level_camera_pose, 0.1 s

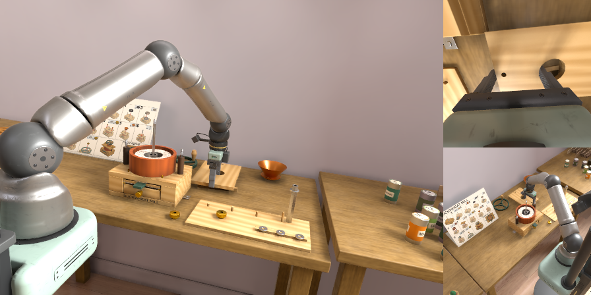R 21 469 1102, 0 100 0, 18 0 98, 90. Base. Camera 499, 3 30 95, 99 -10 0
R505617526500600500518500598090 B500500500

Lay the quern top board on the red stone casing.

R505616527500600500518500598080
